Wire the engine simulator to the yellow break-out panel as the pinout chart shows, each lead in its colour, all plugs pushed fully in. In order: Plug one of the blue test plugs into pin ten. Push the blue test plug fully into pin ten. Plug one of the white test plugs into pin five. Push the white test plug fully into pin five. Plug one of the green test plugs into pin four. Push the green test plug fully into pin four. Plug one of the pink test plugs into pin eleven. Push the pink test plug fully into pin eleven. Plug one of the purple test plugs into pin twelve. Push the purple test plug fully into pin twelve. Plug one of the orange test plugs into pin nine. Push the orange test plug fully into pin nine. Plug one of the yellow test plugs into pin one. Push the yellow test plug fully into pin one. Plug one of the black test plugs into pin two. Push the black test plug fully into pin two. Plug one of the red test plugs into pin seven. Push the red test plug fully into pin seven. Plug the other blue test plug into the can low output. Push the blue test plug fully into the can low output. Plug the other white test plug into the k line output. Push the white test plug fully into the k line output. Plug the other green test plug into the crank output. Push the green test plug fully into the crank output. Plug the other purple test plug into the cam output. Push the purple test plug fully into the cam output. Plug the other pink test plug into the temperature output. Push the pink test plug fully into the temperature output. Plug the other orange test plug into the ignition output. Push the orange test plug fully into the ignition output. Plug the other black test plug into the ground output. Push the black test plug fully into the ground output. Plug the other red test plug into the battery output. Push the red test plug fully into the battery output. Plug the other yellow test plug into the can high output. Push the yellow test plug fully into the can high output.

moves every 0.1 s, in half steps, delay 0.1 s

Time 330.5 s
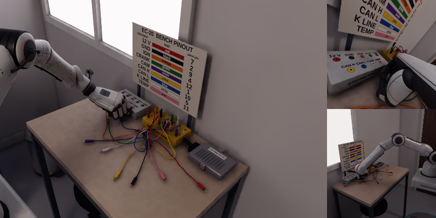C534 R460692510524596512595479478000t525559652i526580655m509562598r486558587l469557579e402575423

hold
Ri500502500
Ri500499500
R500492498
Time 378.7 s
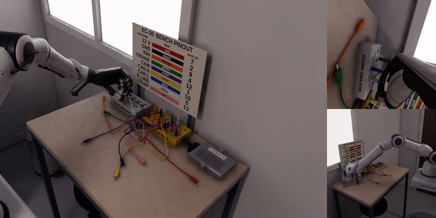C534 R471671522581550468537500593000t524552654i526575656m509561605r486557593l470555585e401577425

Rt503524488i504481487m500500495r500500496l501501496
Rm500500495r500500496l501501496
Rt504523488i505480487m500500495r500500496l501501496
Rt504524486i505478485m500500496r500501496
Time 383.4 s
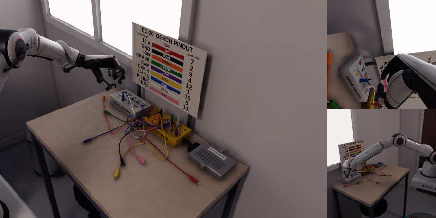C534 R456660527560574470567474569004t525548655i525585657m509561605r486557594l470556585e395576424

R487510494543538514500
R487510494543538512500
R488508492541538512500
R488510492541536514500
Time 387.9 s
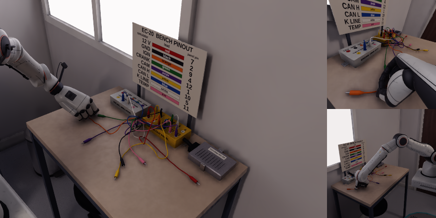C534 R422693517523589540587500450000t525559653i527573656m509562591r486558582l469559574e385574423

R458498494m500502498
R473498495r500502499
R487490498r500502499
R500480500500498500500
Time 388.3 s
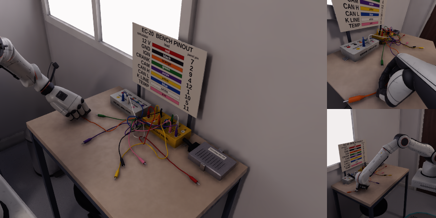C534 R414693516523589540587500450000t525559653i527573656m509564589r486560580l469559572e381574423

R511472502500494500500
R516470499500488500500t504523486i505477484
R522476496498478500500t502516491i503485489m500500503r500499502l501499502
R525484491496470499500t501500498i501501497m500499506r500499506l501498505
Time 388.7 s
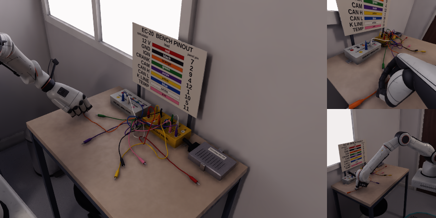C534 R417687517519589541591500459000t525559653i527573656m509564590r486561580l469559573e383568420

R526488489496466499500t500489501i499512500m500496511r500496510l502496508
R526490487498464498500t499488501i498513501m499499512r500497510l501498509
R524490487498462498500t499491502m499500509r500499507l500499506
R526492487498464498500i499503501m500500503r500500503
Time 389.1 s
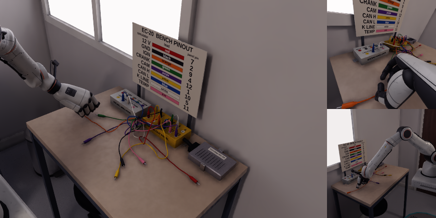C534 R421686515510590542598498481003t524549654i526585656m509561602r486557591l470556582e386561415

R526492489498464498500m500500502r500500502l500500502
R526492489496464499500
R526490489496464501500
R526490489498464500500
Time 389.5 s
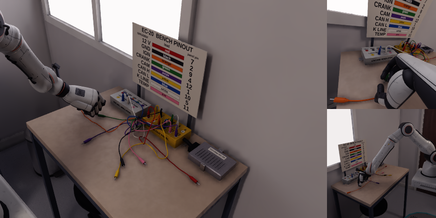C534 R427685513498592540599497513006t524547654i525587657m509562605r486557594l470556585e394553409

R526490489498464498500
R524492489498464498500t501501500
R527492491498464500500
R527492491498466500500t500501500
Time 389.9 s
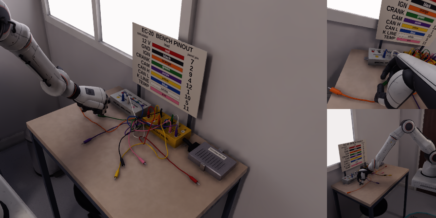C534 R431684511490593536593496537005t524548654i525587657m509562605r486557594l470556585e400549405

R527490491498466498500
R524490489498466500500
R519490494498474500500
R515492495498482500500
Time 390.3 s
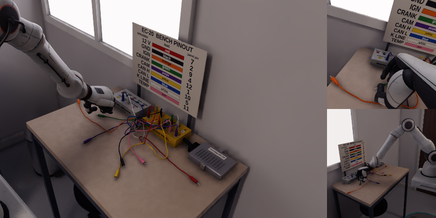C534 R436682509481594529579497561005t524548654i525587657m509562605r486557594l470556585e408547401

R512494498500484500500
R511494496500484500500
R511494496500486500500
R509494496500488500500
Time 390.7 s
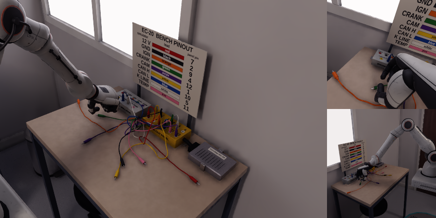C534 R438682509478594526572498569005t524548654i525587657m509562605r486557594l470556585e410547400

R505496495500492500500
hold
hold
hold
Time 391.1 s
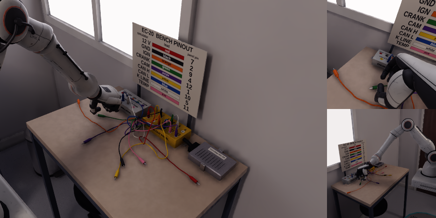C534 R439681508477594525569498572005t524548654i525587657m509562605r486557594l470556585e412547399

R500500500500494500500
R500502500500490500500
R502502500500490500500
R502502500500490500500
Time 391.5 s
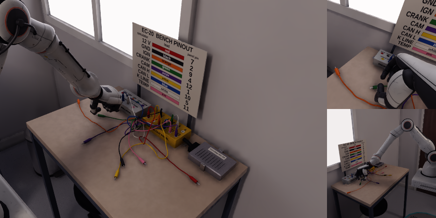C534 R439682509476594523565498576005t524548654i525587657m509562605r486557594l470556585e413548400

R502502498500488500500
R500504498500488500500
R500504498500488500500
R500506498500484500500
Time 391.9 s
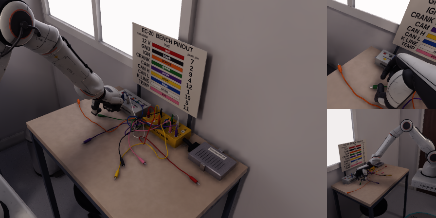C534 R440683509475595520558498581005t524548654i525587657m509562605r486557594l470556585e415549401

R502506500500480500500
R502508500498476500500
R502510500498474500500
R502512500498472500500
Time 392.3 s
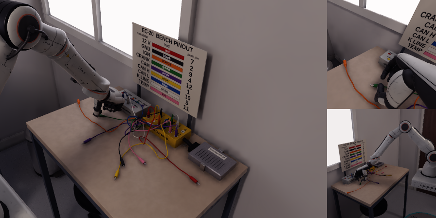C534 R440685509472595515545499589005t524548654i525587657m509562605r486557594l470556585e418551402

R502512500500472500500
R502512500500472500500
R502512500500474500500
R500512500498480500500
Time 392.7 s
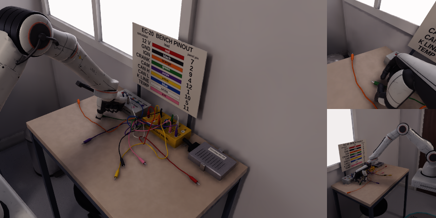C534 R440688509470595508525499597005t524548654i525587657m509562605r486557594l470556585e422556404

R496514499500488500500
R496514499
R496512499
R498508498
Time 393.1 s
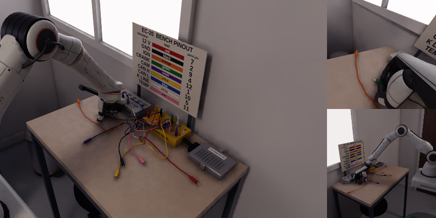C534 R439692509470595506518500598005t524548654i525587657m509562605r486557594l470556585e425560407

R500506498
R500506498
Rt500501499i500499499l501500499
Rt500505498i500496498m500500497r500501497l501500497
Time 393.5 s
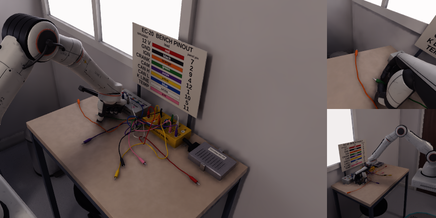C534 R439693510470595506518499598004t525549654i526586656m509562605r486557594l470556585e425560407

R499504496t501509497i501491496m500500495r500500496l501500496
Rt502516494i503484493r500500496l501500496
Rt503521490i504479489m500500495r500500496l501501496
Rt502517492i503484491m500500496r500500496l501501496
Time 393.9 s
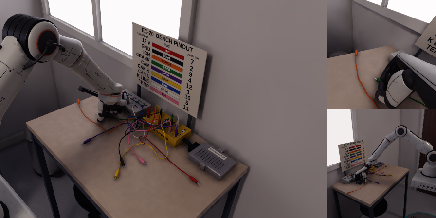C534 R439693510470595506518500598000t525554652i527580654m509561600r486557589l470556580e425561407

Rt502518491i503483491m500500496r500501496l500501497
Rm500500496r499501496l500501497
Rt503518491m500500496r499501496l500501497
Rt503519490i504482490m500501496
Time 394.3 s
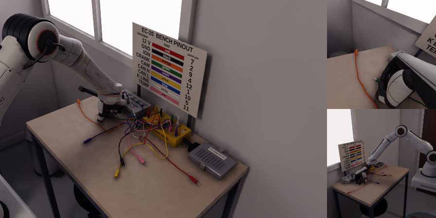C534 R439693510470595506518499598000t525555653i526580654m509562594r486558583l470558575e425560407

Rr500502498l500501498
Rt503520489i504481489m500502498r500502498
hold
Rt503521488i504480488m500501499r499502498
R500494498
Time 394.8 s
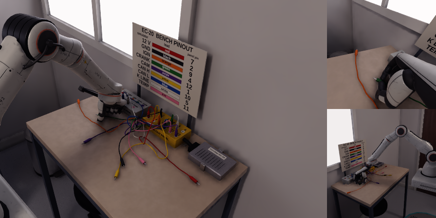C534 R439693510470595506518499598000t525555653i526580655m509564590r486559581l469559573e425560407

R500484500502498500500
R500466502505494495500t503520489i503481489m500500499l500501499
R505448505509492492500t502516491i502484491m500501498r500501498l500501498
R505434513516486487500t502512494i502488494m500501496r500501497l500501497
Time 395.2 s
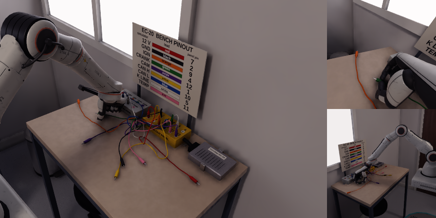C534 R439690510471596507516498599000t525555653i527580655m509564590r485561580l469559573e424559406

R505430524522482479500t501508496i501492496r500502498
R503432538527478470500t502509496i502491496m500499500r500501500l501500500
R505438546530478466500t502512494i502489494r500500501
R508442551529480462500t502515492i503486492m500500502l501499502
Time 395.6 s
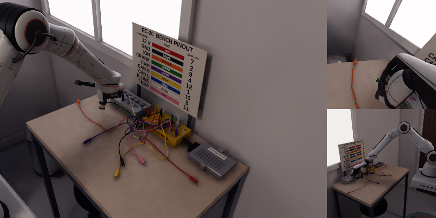C534 R441674518488597522499478598000t525555653i526580655m509564587r486562578l469560571e420552401

R513452548529484458500t502517491i503484491
R521456545526488456500t503519489i504482489m500500501
R528460537522492455500t503522487i503480487
R534464530520494455500
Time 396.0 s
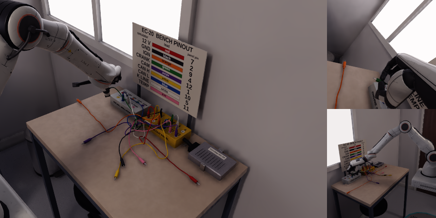C534 R446664530513591540479463590000t525555653i526580655m509564588r486562579l469559572e418551402

R539472521516498454500t504524487i505478487
R543480514512500455500
R544488506509502453500
R546494495507506452500
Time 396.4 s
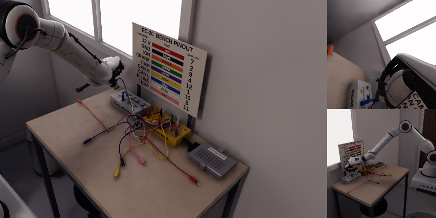C534 R454658535537579549466462586000t525555653i526580656m509564589r486562579l469559572e417551402

R548498485503508451500
R546500473496510450500
R545502467492512451500
R543508471487512452500
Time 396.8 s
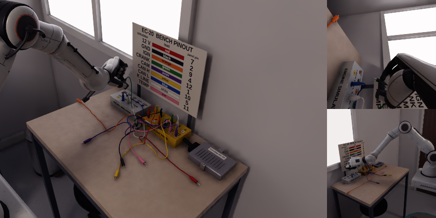C534 R467657532568557547459476588000t525555654i526580656m509564589r486562579l469559572e415552404

R546514477485514454500
R544520487487512462500
R538522497488510472500
R527520501493506483500i505476486
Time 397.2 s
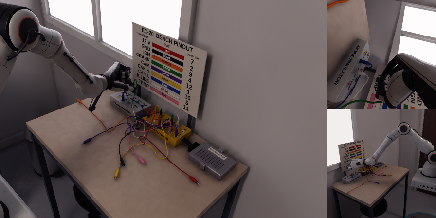C534 R478659528586537536463497593000t525555654i526580656m509564589r486562579l469559572e415557409

R516516501497502493500
R508508500t503523487i505477486
R502500500500500498500t503520489i504480488m500500499l500501499
Rt502516492i503484491m500501497r499501498l500501498
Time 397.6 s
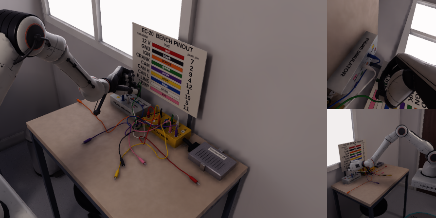C534 R482662529588533533465502594000t525555654i526580656m509564589r486562579l469559572e416560411

R499496496500500500500t501512494i502488494m500501498l500501499
Rm501500500r500500499
R502500498m500499502r500500501l501499501
R500508498
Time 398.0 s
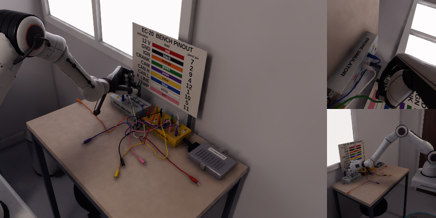C534 R482662529589533533465502594000t524555654i526580656m509565586r485562577l468561570e416559410

R499514496502500500500
R497522494502500498500
R497530493502500498500
R499532494
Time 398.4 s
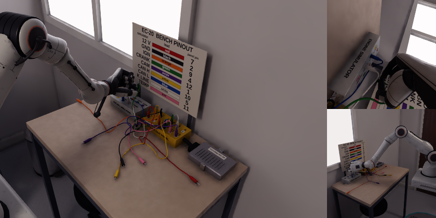C534 R481666528589532533465502594000t524555654i526580657m509564588r486562579l468560571e416563413

R499524496
R499514496
R499508496
R502506498
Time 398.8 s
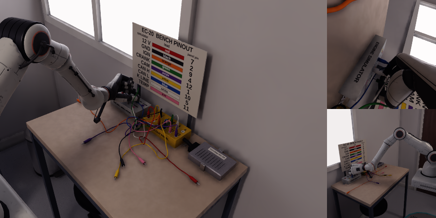C534 R481671528589532533465501594000t524555654i526580657m509564588r486562579l468560571e417565414

R502506498
R500506498
R500506498
R502506498
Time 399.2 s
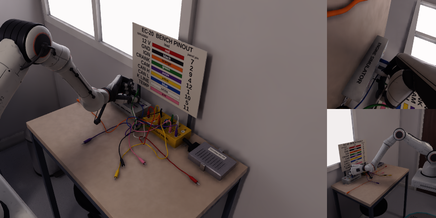C534 R481673528589532533465501594000t524555654i526580657m509564588r486562579l468560571e417566415

R504504497
R502504498t502513494i503486493m500500501r500499500l501500501
R497506496t502516492i503484491
R497506494t503519490i504481489
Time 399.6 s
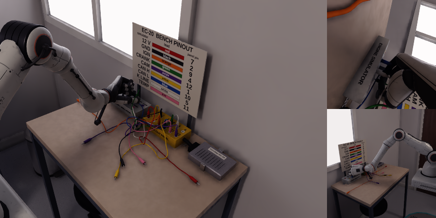C534 R481674528589532533465501594000t524555654i526580657m509564588r486562579l468560571e417567416

R498506492t504521488i505479487
R501506494t504524486i505477485
R503508493t505525485i506475484
hold
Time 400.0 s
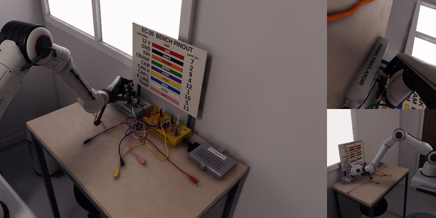C534 R481674528589532533465501594000t524555654i526580657m509564589r486561579l469560572e417568416

R501506496
hold
hold
R499500496t504524486i505476485r500500501
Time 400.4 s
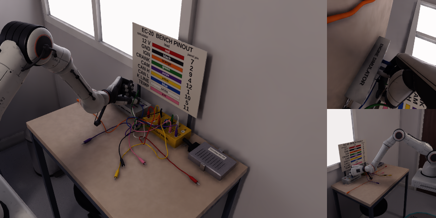C534 R481675528589532533465501594000t524555654i526580657m509564589r486561579l469560572e417568416

R501498496t503516491i503484490m500498504r500498503l501499502
R501498496500500500500t501502498i501496497m500497511r500497509l501497508
R502496498500500502500t501494501i500504500m500499509l502496509
R504488499498500511500t500494501m500500512r500499505l501498509
